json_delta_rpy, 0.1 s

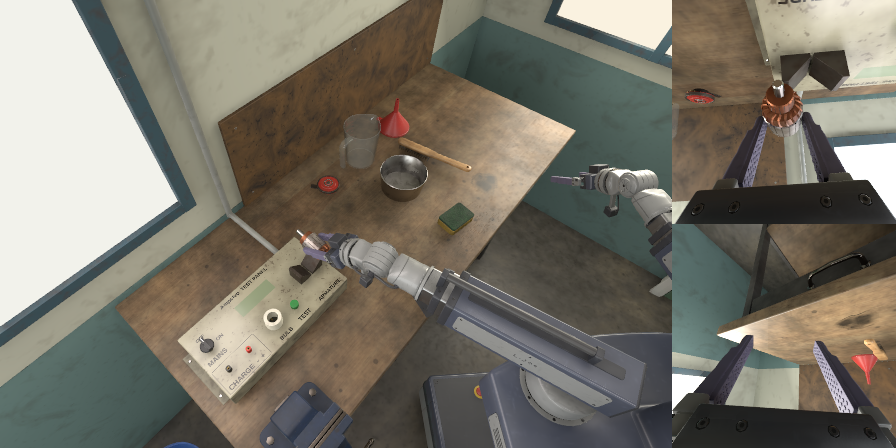R 632 -110 116, 71 8 -70, -11 99 0, 80. L 429 646 142, 57 58 -58, -72 70 0, 46. Camera -121 620 1010, 57 -3 -82, -6 -100 0

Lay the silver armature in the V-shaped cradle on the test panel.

{"right": {"position": {"x": -0.3, "y": 0.3, "z": 0.1}}, "left": {"position": {"x": -8.8, "y": 6.9, "z": -0.8}, "rotation": {"roll": 0.1, "pitch": 0.1, "yaw": -0.2}, "grip": 0.45}}
